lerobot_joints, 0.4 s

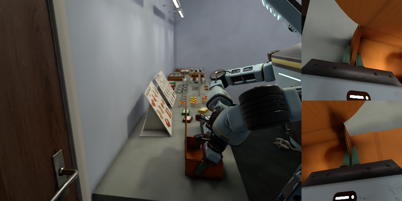R joints 96 34 -113 116 30 -72 103, 472 -136 21, 57 -1 -82, -2 -100 0, 3. L joints 110 22 -125 110 44 -62 108, 482 95 31, 49 -1 -87, -3 -100 0, 9. Torso joints 470. Base. Camera 559 873 552, 14 -95 -27, -99 -13 -4
{"right_j1.pos": 95.9, "right_j2.pos": 33.8, "right_j3.pos": -113.4, "right_j4.pos": 115.9, "right_j5.pos": 29.8, "right_j6.pos": -72.2, "right_j7.pos": 102.9, "right_grip.pos": 3, "left_j1.pos": 110.1, "left_j2.pos": 21.8, "left_j3.pos": -125.5, "left_j4.pos": 110.4, "left_j5.pos": 44.5, "left_j6.pos": -61.6, "left_j7.pos": 107.5, "left_grip.pos": 9, "t1.pos": 470.3, "forward.pos": 0.0, "left.pos": 0.0, "turn_left.pos": 0.0}

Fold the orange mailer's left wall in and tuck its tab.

{"right_j1.pos": 95.2, "right_j2.pos": 34.1, "right_j3.pos": -114.1, "right_j4.pos": 115.5, "right_j5.pos": 27.3, "right_j6.pos": -71.2, "right_j7.pos": 103.2, "right_grip.pos": 16, "left_j1.pos": 108.3, "left_j2.pos": 21.5, "left_j3.pos": -125.6, "left_j4.pos": 109.0, "left_j5.pos": 42.7, "left_j6.pos": -61.3, "left_j7.pos": 108.3, "left_grip.pos": 6, "t1.pos": 469.3, "forward.pos": 0.0, "left.pos": 0.1, "turn_left.pos": 0.0}
